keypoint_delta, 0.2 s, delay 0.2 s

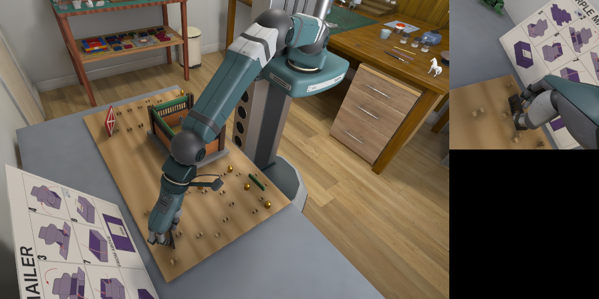R -103 613 316, 0 100 9, -53 7 -84, 20, tips 15 29 124, 24 64 126, 6 64 125. Base. Camera 653, 4 70 71, 100 -6 0

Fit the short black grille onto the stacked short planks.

R500500500492501488508499512t500507500i500491500m500492500 B500500500
